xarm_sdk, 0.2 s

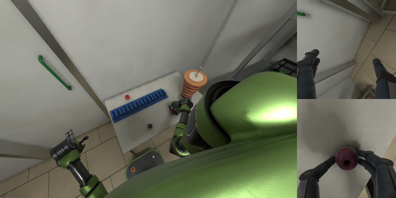R 378 -473 29, 0 0 -100, -93 -36 0, 49, tips 0 -33 145, 12 34 147, -12 33 146. L 478 335 182, 74 22 -64, -61 -18 -77, 126, tips 0 75 145, 12 -74 147, -12 -74 147. Base. Head -29 56. Camera 95 -35 922, 49 -27 -83, -48 -88 0
right.set_servo_cartesian([377.7, -473.4, 28.7, -179.9, 0.2, -68.9])
right.set_gripper_position(333)
right.move_thumb(0.0, -33.2, 145.0)
right.move_index(11.5, 33.6, 146.5)
right.move_middle(-11.5, 33.0, 146.4)
left.set_servo_cartesian([477.8, 334.9, 182.2, -129.5, 0.1, -73.8])
left.set_gripper_position(850)
left.move_thumb(0.0, 75.2, 145.4)
left.move_index(11.5, -74.1, 146.5)
left.move_middle(-11.5, -74.1, 146.5)
base.move(0.0, 0.0, 0.0)
head.move(-28.6, 55.6)

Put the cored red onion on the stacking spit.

right.set_servo_cartesian([377.7, -473.4, 51.9, -179.9, 0.2, -68.9])
right.set_gripper_position(232)
right.move_thumb(0.0, -22.8, 143.5)
right.move_index(11.5, 23.6, 145.5)
right.move_middle(-11.5, 24.0, 145.4)
left.set_servo_cartesian([477.7, 334.7, 182.4, -129.4, 0.1, -73.8])
base.move(0.0, -0.1, 0.0)
